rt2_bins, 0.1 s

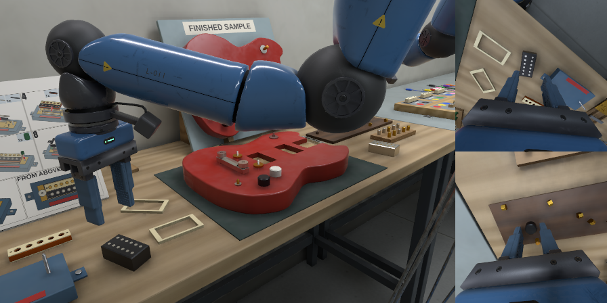R 463 -536 40, -1 0 -100, 17 99 0, 36. L 446 450 103, 0 0 -100, -24 97 0, 48. Base. Camera 13 624 340, 67 -66 -35, -71 -70 -5

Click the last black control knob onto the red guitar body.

0 128 128 125 128 128 128 158 128 128 128 128 128 128 125 128 128 128
